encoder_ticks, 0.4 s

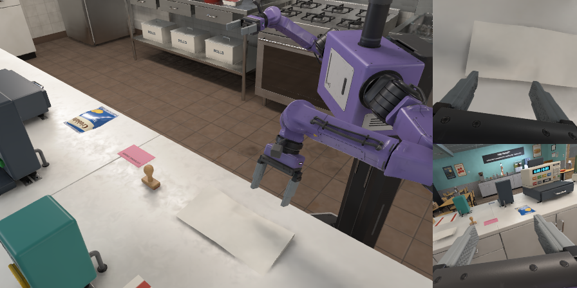R joints 138 132 70 125 110 59 -56, 424 -427 1188, 85 52 -7, 52 -85 -3, 94. L joints 120 89 62 136 30 110 54, 422 375 989, 33 30 -90, 68 -73 1, 87. Torso joints 752. Camera 592 1000 1595, -4 -82 -58, -100 6 -2
3622,3547,2845,3473,3295,2717,1415,94,3416,3066,2748,3596,2386,3300,2659,87,752

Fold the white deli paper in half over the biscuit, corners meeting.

3622,3547,2845,3474,3295,2717,1416,94,3402,2865,2803,3577,2307,3338,2743,94,752
